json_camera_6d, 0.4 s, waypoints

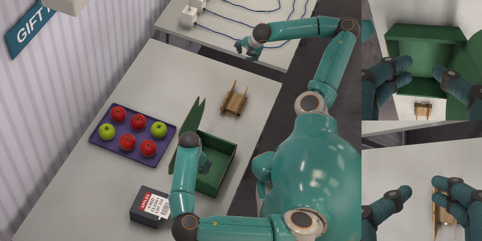R 267 -279 2119, -16 20 97, 88 47 5, 24, tips 0 -21 145, 12 20 147, -12 20 147. L 58 166 1835, 13 41 90, -91 -32 27, 24, tips 0 21 145, 12 -19 147, -12 -19 147. Base. Camera 1763, 4 -60 -80
{"right": {"position": [0.267, -0.279, 2.119], "rotation": [0.447, -0.859, 0.248, 0.881, 0.471, 0.045], "gripper": 0.024, "thumb": [0.000, -0.021, 0.145], "index": [0.012, 0.020, 0.147], "middle": [-0.012, 0.020, 0.147]}, "left": {"position": [0.058, 0.166, 1.835], "rotation": [-0.399, 0.856, -0.329, -0.908, -0.319, 0.271], "gripper": 0.024, "thumb": [0.000, 0.021, 0.145], "index": [0.012, -0.019, 0.147], "middle": [-0.012, -0.019, 0.147]}, "base": [0.000, 0.000, 0.000]}

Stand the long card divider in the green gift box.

{"right": {"position": [0.224, -0.181, 2.178], "rotation": [0.403, -0.725, 0.559, 0.915, 0.303, -0.267], "gripper": 0.024, "thumb": [0.000, -0.021, 0.146], "index": [0.012, 0.020, 0.147], "middle": [-0.012, 0.020, 0.147]}, "left": {"position": [0.057, 0.166, 1.835], "rotation": [-0.399, 0.856, -0.329, -0.908, -0.319, 0.271], "gripper": 0.024, "thumb": [0.000, 0.022, 0.145], "index": [0.012, -0.020, 0.146], "middle": [-0.012, -0.020, 0.146]}, "base": [0.000, 0.000, 0.000]}
